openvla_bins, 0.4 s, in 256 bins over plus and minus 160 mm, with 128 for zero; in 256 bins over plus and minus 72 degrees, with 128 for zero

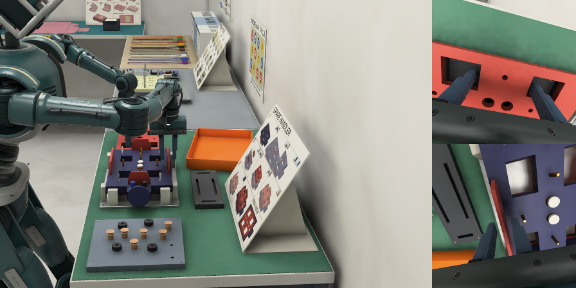R -147 34 1895, -1 94 34, -100 2 -10, 26. L -316 -19 2235, -1 94 34, -9 -34 94, 90. Base. Camera 763, 2 -94 -34

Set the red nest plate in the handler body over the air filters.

129 110 110 128 132 130 69 128 128 128 128 128 128 93 128 128 128
